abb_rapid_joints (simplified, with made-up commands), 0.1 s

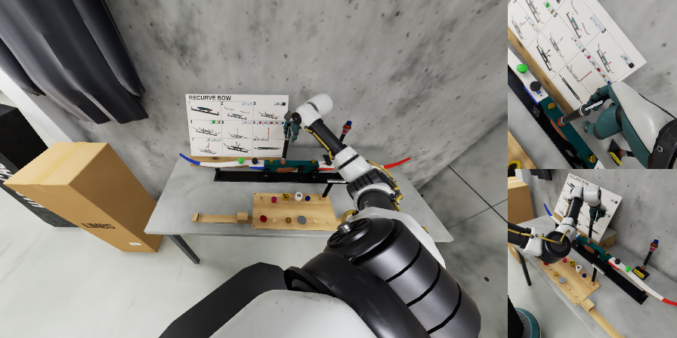R joints 18 57 91 48 -73 16, 492 -554 281, 1 1 -100, 97 -25 0, 29, tips 15 25 124, 24 70 126, 6 69 125, -10 40 66, -21 39 59. Torso joints 442. Base. Head -34 47. Camera 57 -52 756, 56 -38 -73, -57 -82 0
MoveAbsJ [18.5,56.9,91.5,47.5,-73.2,15.8], v10, fine, tool0;
g_MoveTo 29.3;
Set_thumb [15.2,24.8,124.5];
Set_index [23.8,69.6,125.8];
Set_middle [6.0,68.7,125.3];
Set_ring [-9.7,39.8,65.9];
Set_little [-20.9,39.1,59.3];
Set_torso [441.8];
Set_base [0.0,0.0,0.0];
Set_head [-34.4,47.0];

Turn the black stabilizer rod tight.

MoveAbsJ [23.6,51.2,89.7,42.3,-77.2,13.0], v300, fine, tool0;
g_MoveTo 28.9;
Set_thumb [15.6,25.0,124.5];
Set_index [23.2,68.0,125.2];
Set_middle [6.1,67.7,125.1];
Set_ring [-9.8,40.6,65.6];
Set_little [-20.6,39.1,59.3];
Set_base [-0.1,-0.1,0.0];
